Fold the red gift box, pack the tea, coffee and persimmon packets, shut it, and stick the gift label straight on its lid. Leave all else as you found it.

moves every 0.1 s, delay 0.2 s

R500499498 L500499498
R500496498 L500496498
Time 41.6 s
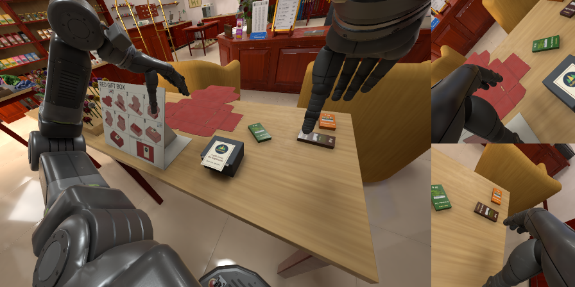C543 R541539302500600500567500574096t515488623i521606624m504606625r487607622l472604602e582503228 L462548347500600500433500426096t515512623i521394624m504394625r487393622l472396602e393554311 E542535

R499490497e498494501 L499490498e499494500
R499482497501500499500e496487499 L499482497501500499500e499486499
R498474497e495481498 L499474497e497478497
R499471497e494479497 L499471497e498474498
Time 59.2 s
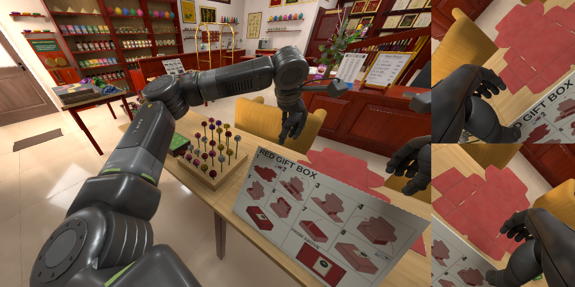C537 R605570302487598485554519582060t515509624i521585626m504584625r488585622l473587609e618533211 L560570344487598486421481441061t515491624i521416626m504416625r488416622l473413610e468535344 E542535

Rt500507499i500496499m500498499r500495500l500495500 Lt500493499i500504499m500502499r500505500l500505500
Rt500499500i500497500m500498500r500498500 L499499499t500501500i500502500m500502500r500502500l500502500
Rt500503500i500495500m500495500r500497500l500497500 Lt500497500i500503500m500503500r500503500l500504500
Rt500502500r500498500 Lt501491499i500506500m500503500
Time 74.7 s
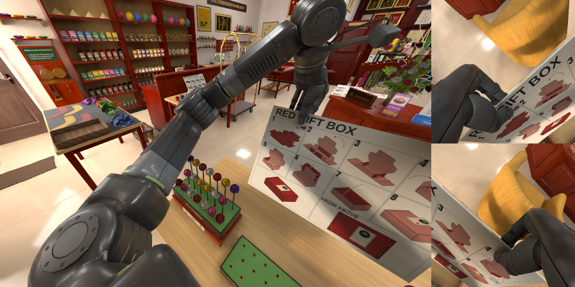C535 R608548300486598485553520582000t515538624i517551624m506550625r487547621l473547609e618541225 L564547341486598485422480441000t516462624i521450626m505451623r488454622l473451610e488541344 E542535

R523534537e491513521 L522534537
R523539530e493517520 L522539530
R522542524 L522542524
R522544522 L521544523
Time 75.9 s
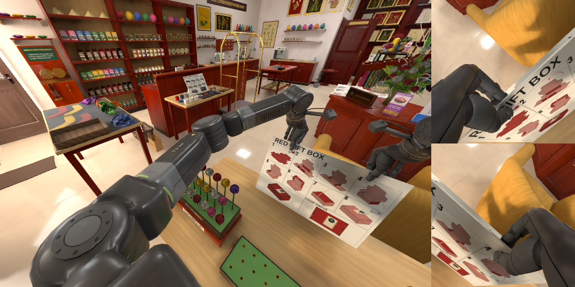C535 R628595328486598484553521582000t515538624i518551624m506549625r487547621l473547609e611558238 L584595368486598484422479441000t516462624i521450626m505451622r488454621l473451610e497559341 E542535

R500524499i500484492m503493496 L499524499
R499523499 L499524499
R499520499m501491495 L499520499
R499516499 L499517499
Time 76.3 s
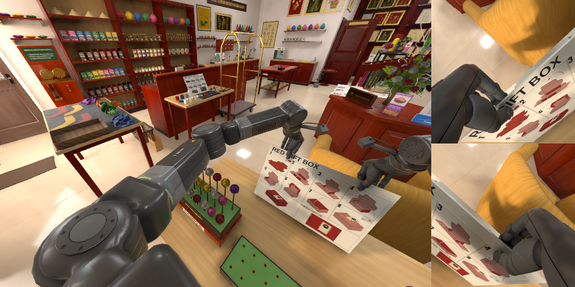C535 R628607328486598485553521582000t516538624i520551624m504549625r487547621l473547609e612565237 L584606368486598485422479441000t516462624i521450626m505451622r488454621l473451610e496566341 E542535

R498518498 L498519498
R497522498 L498523497t503469485i498520491m499503499r501503498
R498522498t503530485i499485493m498492496r501496498
R498517498 L499516498
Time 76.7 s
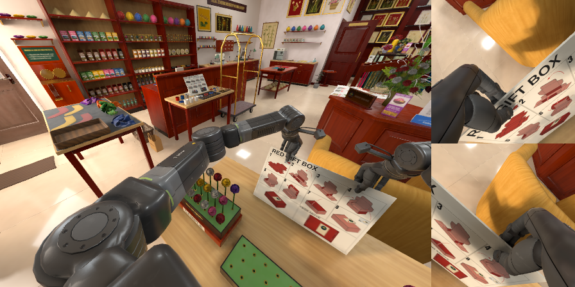C535 R629610329487598486553519583000t516539623i521552624m507549625r487547621l473547609e613568238 L585610370487598485422481441000t516462623i521449626m505451622r488454622l473451610e497569342 E542535

hold
hold
hold
R498512496t502516494i502492497m501495498r501498499 Lt501484494i499511496m500502499r500502499
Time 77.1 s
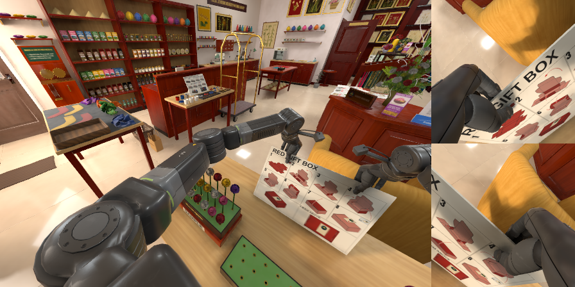C535 R629612329487598486553519583000t516540623i517552624m503550625r487548622l473547609e612569238 L585612370487598485422481441000t516461623i521449626m504450623r488453621l473451610e497570341 E542535

Rt499500500i501500500m501500500r500499500 Lt499500500i500499500m500501500r500501500
Rt500499500i500501500m500501500r500501500l500501500 Lt500501500m500499500r500499500l500499500
Rt499499500i499502500m500502500r500502500l500502500 Lt500501500i500498500m500498500r500498500l500498500
R498500498500500500500t499499500i499502500m499502500r500503500l500503500 Lt500501500i500497501m500497500r500497500l500497500
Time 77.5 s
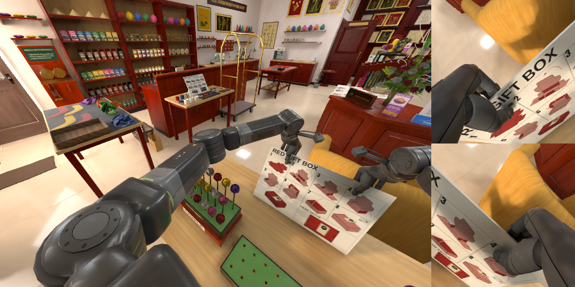C535 R628614328486598485553520583000t516538624i518553625m504551625r487548622l473547609e612570238 L584614369486598485422480441000t517463624i521448626m504450623r488453622l473451610e497570341 E542535

Rt500498500i499503500m500503500r500503500l500504500 Lt500501499i500496500m500497500r500496500l500496500
Rt499491500i500509500m500511499r500512500l498512501 Lt499508500i500486499m500490501r500486501l499489500
Rt500486500i502514500m500517500r500518501l499520501 Lt499514500i500480498m500485502r500483500l500484500
Rt500486501i502513501m501513500r500519500l500520500 Lt499515501i500476496m500483502r500480501l500484500
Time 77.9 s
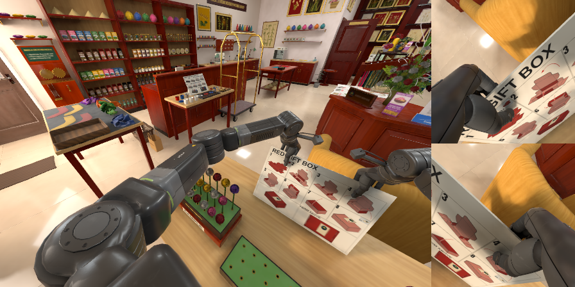C535 R628615328486598485553520583004t516536624i517556625m503554625r487551622l473551609e612571236 L584615368486598485422479441004t517465623i521446627m504447623r488449621l473447609e495571341 E542535

Rt500492500i502512500m501511500 Lt499508500i500487498r500488500
Rt500496500i502508500r500506499l500507499 Li500498500m500494500r500493500l500491500
Ri503506499 Lm500497500
Ri502500500 Li500503502
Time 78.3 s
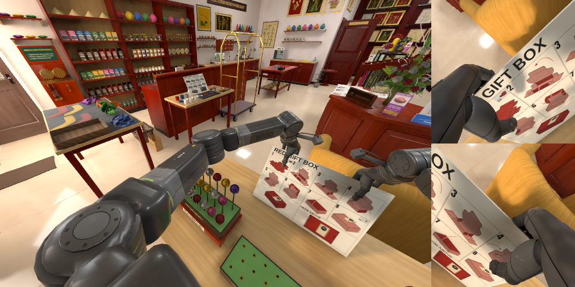C535 R628615328486598485553520583035t515522624i519573625m504571625r487571622l473573609e612571236 L584615368486598485422479441039t515479624i521423624m504428625r488428622l472430610e495571341 E542535

Ri501497500 Lt500500501i500502501m501500500
L499499499m500501500
Li500502500
Ri499498500 Li500501500
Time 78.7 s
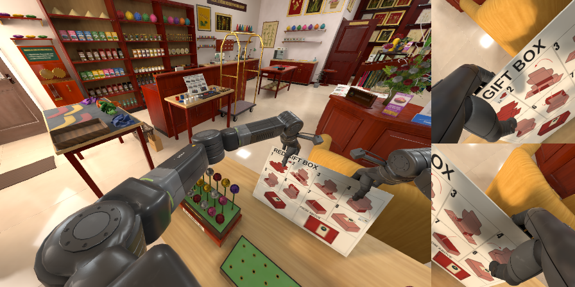C535 R628615328486598485553520583038t515521624i521574625m504573625r487573622l472575609e612571237 L584615368486598485422479441038t515479624i521427626m504427625r488427622l472425610e495571341 E542535

hold
R501492500 L501491501
R503480502 L503478503
R505470505i500498500 L506466505
R506466506 L506462506
R503466500501500499500e498480505 L498463500502499498500e500481502
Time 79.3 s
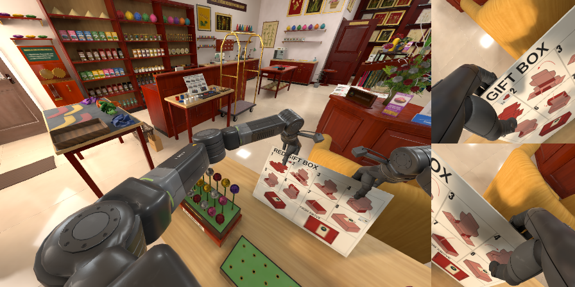C535 R628612328486598485553520583037t515521624i521573625m504573625r487573622l472575609e611569237 L584612369486598484422479441037t515479625i521428626m504427625r488427622l472425610e496570341 E542535

R497467489502501498500e509484489 L484466487504499496500e476487512
R491470475504502496500i501500500 L469471475506498494500e454498518
R483476463506502495500 L460475465507498493500e447504517
R479481454507502494500i500501500 L456479461507498493500e447505513
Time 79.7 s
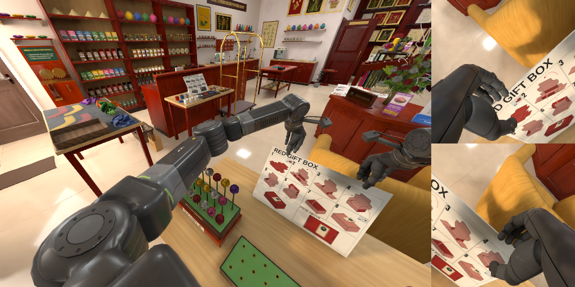C535 R630600329487598486553519583036t515521624i521572625m504573625r487573622l472575609e611562238 L584598369488598487422482440037t515479625i521428626m504427625r488427622l472425610e495563342 E542535

R477485449507502495500 L454481459508498493500e449503509
R478484449507502495500 L455482459508497492500e451499506
R478484449507502494500 L455482460507497492500
R476485449507502494500 L453482459507497493500
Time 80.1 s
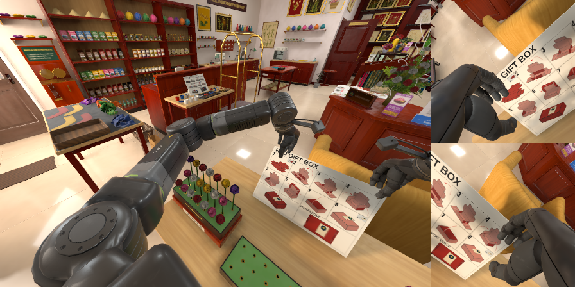C535 R623592313495600495556507582037t515521624i521572625m504573625r487573622l472575609e622563219 L568590356498600497423497437037t515479625i521428626m504427625r488427622l472425610e474565348 E542535

R476483450508503494500 L453479459507498492500
R476484450507503494500 L460483465507498493500
R477484449507502494500 L476491479
R480486456506502495500
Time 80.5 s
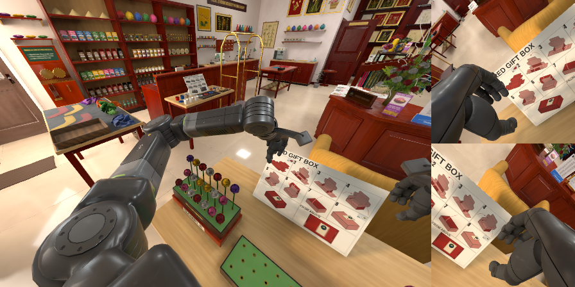C535 R614585295504600506559493580037t515521624i521572625m504573625r487573622l472575609e626563202 L551582342510599508426513434037t515479625i521428626m504427625r488427622l472425610e457562349 E542535

R489492474 L500499499
hold
hold
hold
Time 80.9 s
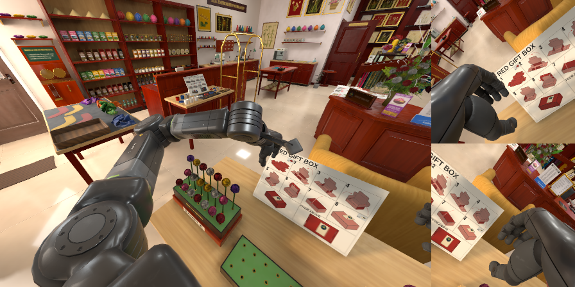C535 R607580279511598514561482577037t515521624i521572625m504573625r487573622l472575609e627562189 L545580337513598512427518434037t515479625i521428626m504427625r488427622l472425610e453562349 E542535

hold
hold
R499499498
R498499498 L498499498
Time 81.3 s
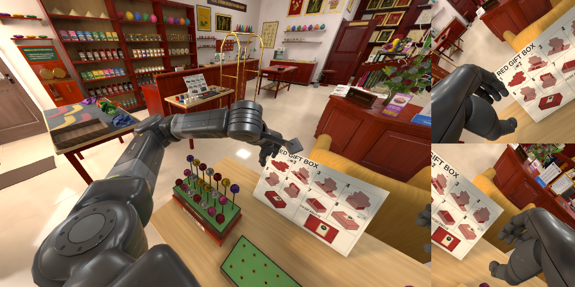C535 R607580279511598514561483578037t515521624i521572625m504573625r487573622l472575609e627562189 L545580337513599511427517434037t515479625i521428626m504427625r488427622l472425610e453562349 E542535

hold
hold
hold
B499499500
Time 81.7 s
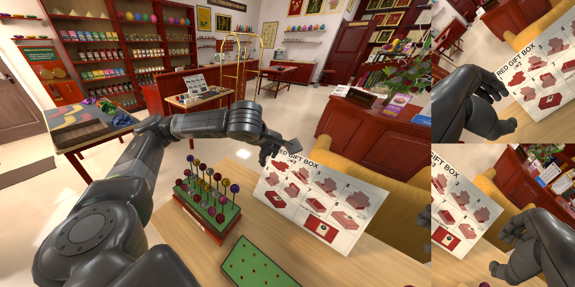C535 R607580279511599514561483578037t515521624i521572625m504573625r487573622l472575609e627562189 L545580337513598512427517434037t515479625i521428626m504427625r488427622l472425610e453562349 E542535

B493496500
B484490500
B474483500
L499496493 B465477500
B457472500
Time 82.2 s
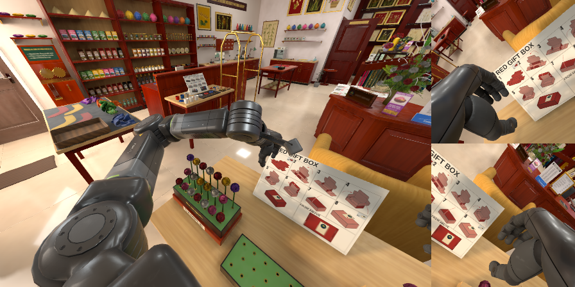C535 R607581278511599513561483578037t515521624i521572625m504573625r487573622l472575609e626562187 L544581336513599511427517434037t515479625i521428626m504427625r488427622l472425610e452562347 E542535

B450468500
B445464501
B442463501
B440462500
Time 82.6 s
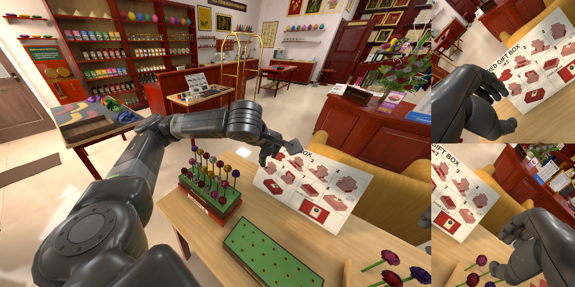C535 R607580278511598514561483578037t515521624i521572625m504573625r487573622l472575609e627562188 L544580336513598512427517434037t515479625i521428626m504427625r488427622l472425610e453562348 E542535

B441463500
B444464500
B448466500
B453470500
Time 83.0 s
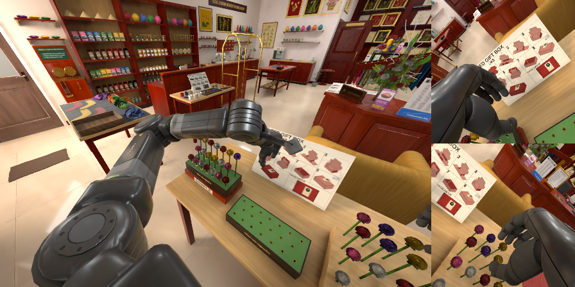C535 R607580279511598514561483578037t515521624i521572625m504573625r487573622l472575609e627562189 L545580337513598512427517434037t515479625i521428626m504427625r488427622l472425610e453562349 E542535

B459474500
B468479500
B477485500
B487492501
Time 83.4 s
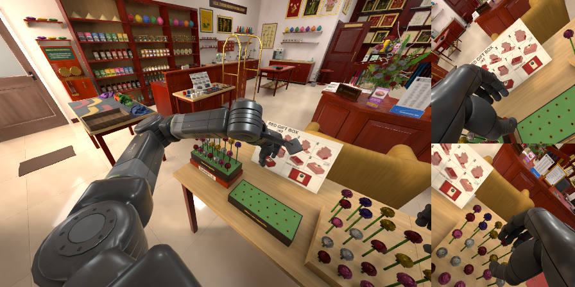C535 R607580279511598514561482578037t515521624i521572625m504573625r487573622l472575609e627562190 L545580337513598512427517434037t515479625i521428626m504427625r488427622l472425610e453562350 E542535

B496496500
B500494500
R501500503 B501489500
B500481500
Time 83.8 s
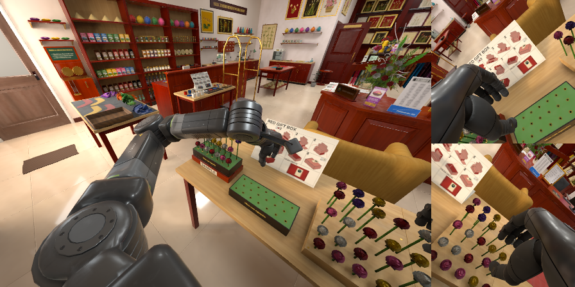C535 R607580280511598514561482578037t515521624i521572625m504573625r487573622l472575609e627562191 L545580337513598512427518434037t515479625i521428626m504427625r488427622l472425610e453562350 E542535

B500474500
B500466500
B500461500
B500455500
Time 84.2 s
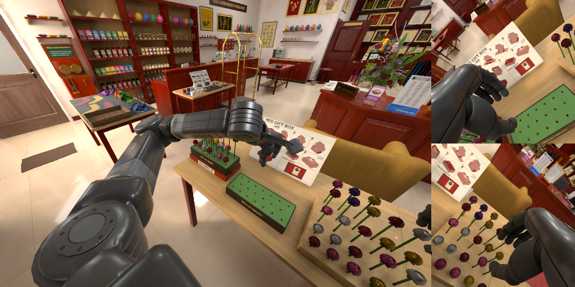C535 R607580278511599513561483578037t515521624i521572625m504573625r487573622l472575609e628562187 L545580336513599511427517434037t515479625i521428626m504427625r488427622l472425610e454562347 E542535

B500451501
B500446501
B500441500
B500437500
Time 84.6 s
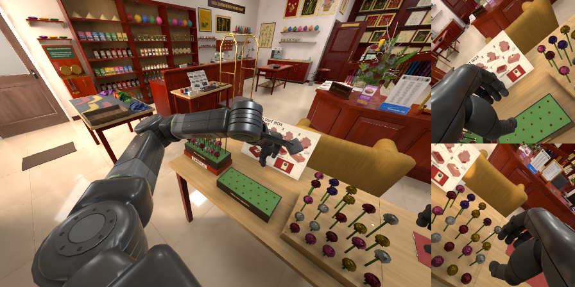C535 R607580279511599513561483578037t515521624i521572625m504573625r487573622l472575609e627562189 L545580337513598511427517434037t515479625i521428626m504427625r488427622l472425610e453562349 E542535

B500434500
B500432500
B501431500
B501430501
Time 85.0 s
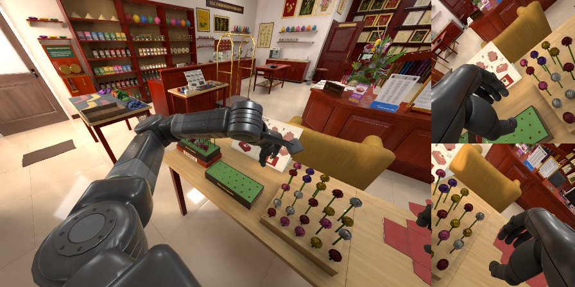C535 R607580279511598514561483578037t515521624i521572625m504573625r487573622l472575609e627562189 L545580337513598511427517434037t515479625i521428626m504427625r488427622l472425610e454562348 E542535

B500429501
B500430500
B500432500
B500433500
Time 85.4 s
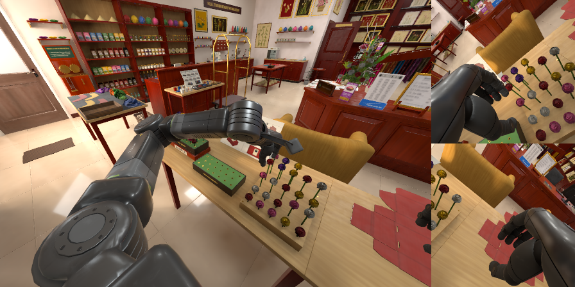C535 R607580279511599513561483578037t515521624i521572625m504573625r487573622l472575609e627562189 L545580337513599511427517434037t515479625i521428626m504427625r488427622l472425610e453562348 E542535

B500436501
B500439500
B500444500
B500449500
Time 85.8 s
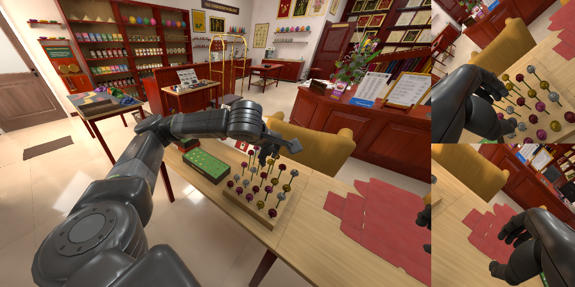C535 R607580279511598514561483578037t515521624i521572625m504573625r487573622l472575609e627562189 L545580337513599512427517434037t515479625i521428626m504427625r488427622l472425610e453562349 E542535

B500454501
B500459500
B500465500
B500472500
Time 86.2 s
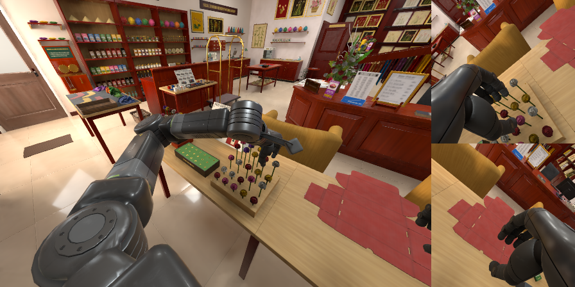C535 R607580279510599514561483578037t515521624i521572625m504573625r487573622l472575609e626562190 L545580337513599512427517434037t515479625i521428626m504427625r488427622l472425610e452562349 E542535

B500479500
B500485500
hold
B503495500
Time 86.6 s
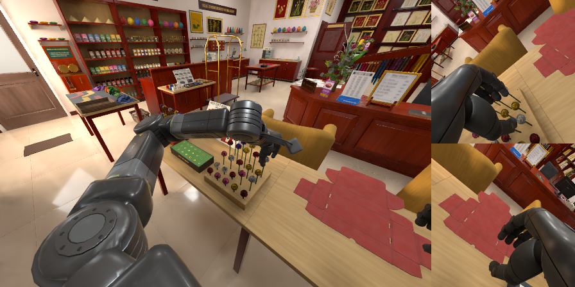C535 R607581279510598514561483578037t515521624i521572625m504573625r487573622l472575609e626562190 L544580337513599512427517434037t515479625i521428626m504427625r488427622l472425610e452562350 E542535

B509490500
B517479500
B526469500
B533461500
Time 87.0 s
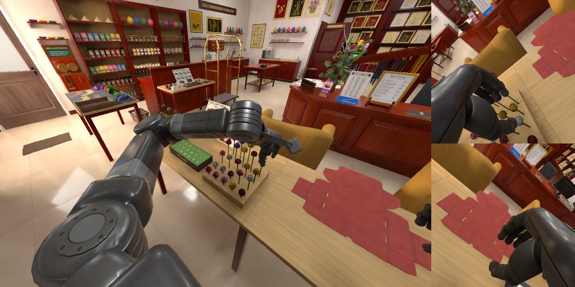C535 R607580279511598514560482578037t515521624i521572625m504573625r487573622l472575609e629562189 L545580337513598511427518434037t515479625i521428626m504427625r488427622l472425610e455562349 E542535

B539454501
B542450501
B543449501
B541452500
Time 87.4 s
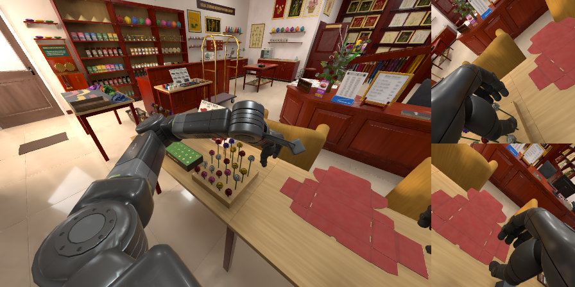C535 R608580279511598514561483577037t515521624i521572625m504573625r487573622l472575609e627562188 L546580336513598512427517434037t515479625i521428626m504427625r488427622l472425610e455562349 E542535

B538455500
B534460500
B527468500
B519477500
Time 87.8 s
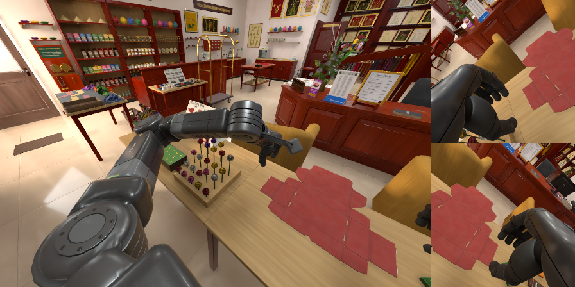C535 R607581279510599514561483578037t515521624i521572625m504573625r487573622l472575609e626562189 L544580337513599511427517434037t515479625i521428626m504427625r488427622l472425610e452562349 E542535

B510488500
hold
hold
hold
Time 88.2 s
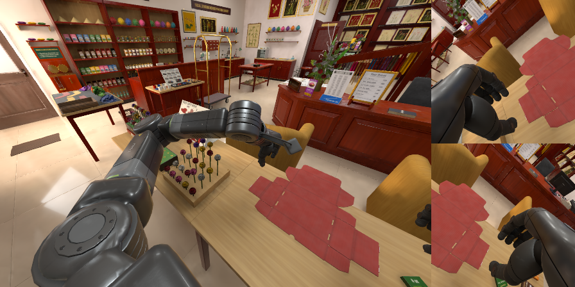C535 R606581279510599514561483578037t515521624i521572625m504573625r487573622l472575609e624562190 L543580337512599512427517434037t515479625i521428626m504427625r488427622l472425610e450562349 E542535

hold
hold
hold
hold
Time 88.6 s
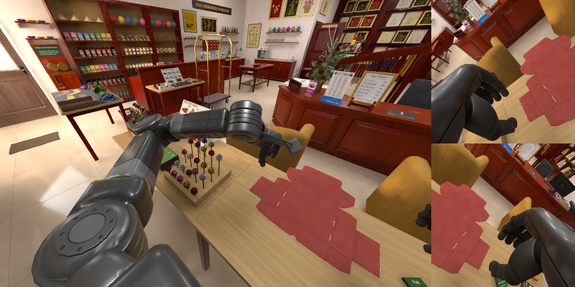C535 R607580279511598514561483578037t515521624i521572625m504573625r487573622l472575609e628562189 L545580337513598511427517434037t515479625i521428626m504427625r488427622l472425610e454562349 E542535

hold
hold
hold
hold
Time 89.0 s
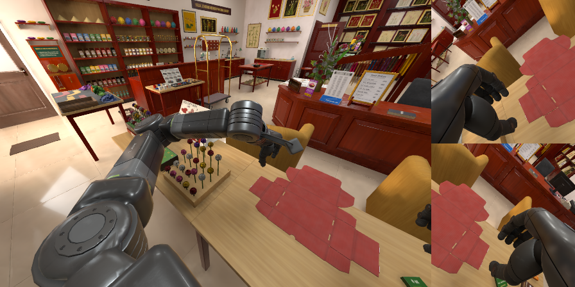C535 R607580279511599514561483578037t515521624i521572625m504573625r487573622l472575609e627562189 L545580337513599512427517434037t515479625i521428626m504427625r488427622l472425610e453562349 E542535

R500502499e500507502 L500502499e501507500
R500508499e500520505 L500508499e505520500
R499517499e499534508 L500516499e508534500
R499524499e499541508 L500524499e508542500
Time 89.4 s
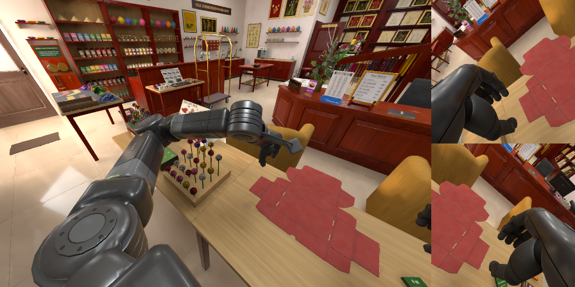C535 R607580279511598514561483578037t515521624i521572625m504573625r487573622l472575609e627563189 L545580337513598512427517434037t515479625i521428626m504427625r488427622l472425610e453562349 E542535

R499528500e499543507 L499528499e507543500
R500527500e499540507 L499527499e507540500
R499524499e500537508 L500524499e507536500
R500522499e500535508 L500522500e508535501
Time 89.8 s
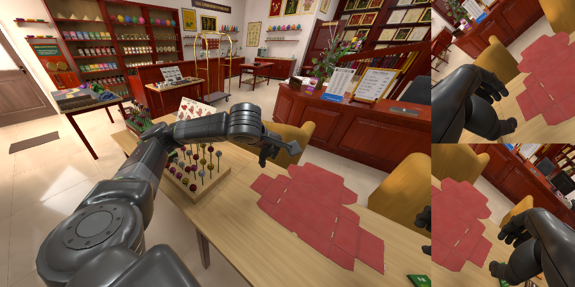C535 R607582278511599514561483578037t515521624i521572625m504573625r487573622l472575609e626570191 L544582336513599511427517434037t515479625i521428626m504427625r488427622l472425610e455570348 E542535

R499523499e500537509 L499523499e509537501
R499520499e500536511 L499520499e510536501
R499515499e500532513 L499515499e512532502
Re500522511 Le511522501
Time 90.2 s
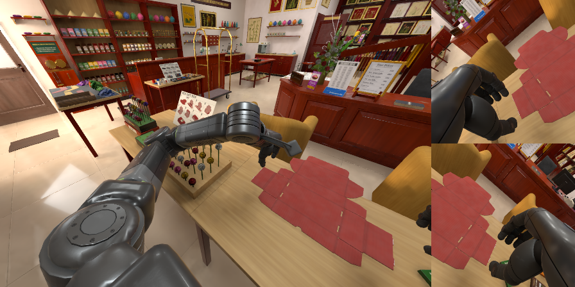C536 R605582277511598514561483578037t515521624i521572625m504573625r487573622l472575609e625574193 L543582335513598511427517434037t515479625i521428626m504427625r488427622l472425610e457574347 E542535

hold
hold
hold
hold
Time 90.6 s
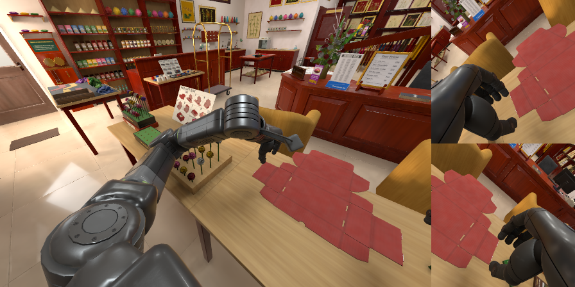C537 R604579275511598514561483578037t515521624i521572625m504573625r487573622l472575609e623577195 L541579333513598511427517434037t515479625i521428626m504427625r488427622l472425610e459577346 E542535

hold
E493500
E471502
E438504
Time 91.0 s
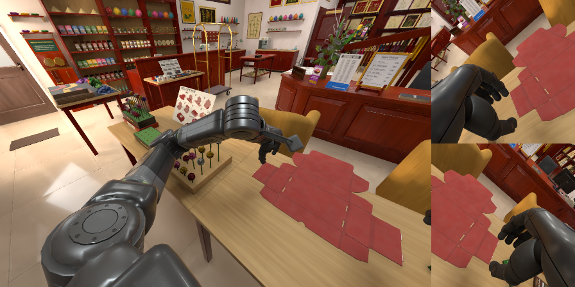C537 R604579276511598514561483578037t515521624i521572625m504573625r487573622l472575609e623577195 L541579333513598512427517434037t515479625i521428626m504427625r488427622l472425610e459577346 E542535

E405506
E383508
E379508
E394507
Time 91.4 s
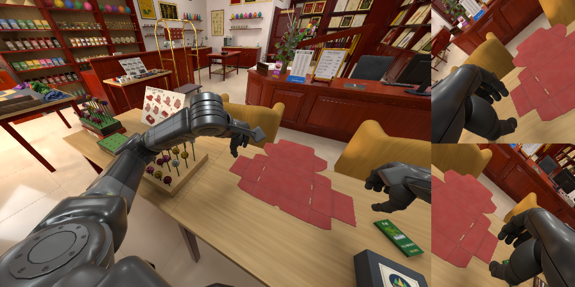C538 R588579300507598516539483590037t515521624i521572625m504573625r487573622l472575609e627577227 L513579340510598514446517418037t515479625i521428626m504427625r488427622l472425610e430577332 E528536

E427504
hold
hold
hold
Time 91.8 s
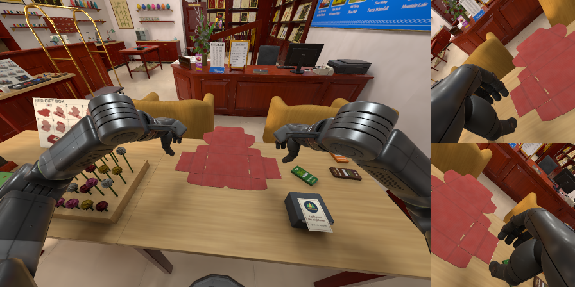C540 R551578329500598517499483598037t515521624i521572625m504573625r487573622l472575609e616576278 L466578336503598517484517403037t515479625i521428626m504427625r488427622l472425610e394576294 E504538

hold
hold
hold
R504509517502502500500t500498500i500502500m500502500r500502500l500502500 L499510517502498500500i500499500
R507519535504503500500t500493500i500508500m500507500r500508500l500508500 L498520536504497500500t500506500i500494500m500494500r500494500l500494500
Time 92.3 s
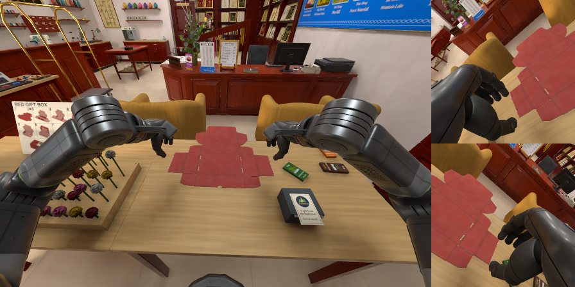C540 R547578331499598517496483598037t515521624i521572625m504573625r487573622l472575609e614576282 L462578334502598517487517402037t515479625i521428626m504427625r488427622l472425610e392576290 E502538

R510527547505504499500 L496527549505496500500t500508500i500492500m500492500r500492500l500492500
R510527549506504499500 L496526550506496500500
R510526548506505500500 L496526549506495500500
R510526546506505500500 L497526548506495500500
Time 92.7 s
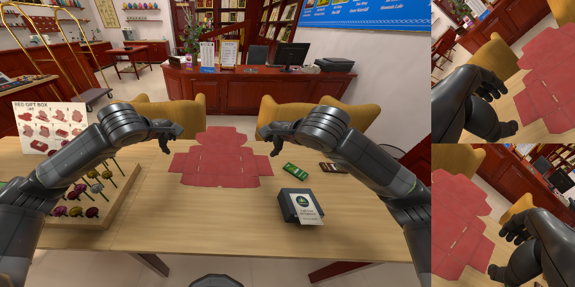C540 R550585344501598522499478598049t515515624i521579625m504579625r487580622l472582609e614580281 L461585348502598522491522403049t515485625i521421626m504421625r488421622l472418610e392580290 E502538

R510526546506505500500 L497526548506495500500
R510526547506504499500 L496526548507495500500
R510526547506504499500 L496527548507496500500e514510506
R510527547507505499500 L496527548507496500500
